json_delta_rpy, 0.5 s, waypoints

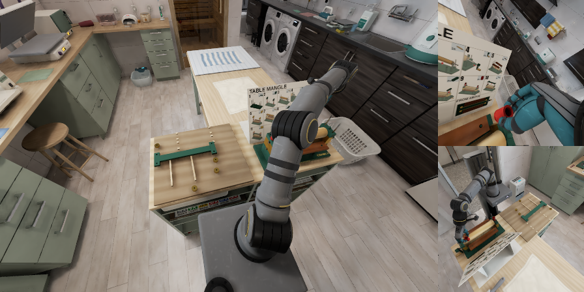R 465 -440 259, 0 1 -100, 50 -86 -1, 16, tips 12 23 104, 19 52 105, 3 50 106. Base. Head -13 52. Camera 13 141 685, 60 -14 -79, -23 -97 0

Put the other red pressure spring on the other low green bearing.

{"arm": {"position": {"x": -60.8, "y": -62.9, "z": -15.0}, "grip": 0.01, "thumb": {"thumb_x": 3.0, "thumb_y": 15.0, "thumb_z": -4.0}, "index": {"index_x": -2.0, "index_y": -11.0, "index_z": -3.0}, "middle": {"middle_x": 0.6, "middle_y": -4.5, "middle_z": -2.3}}, "base": {"forward": 0.1, "left": 0.0, "turn_left": 0.0}, "head": {"pan": -0.1, "tilt": 0.0}}
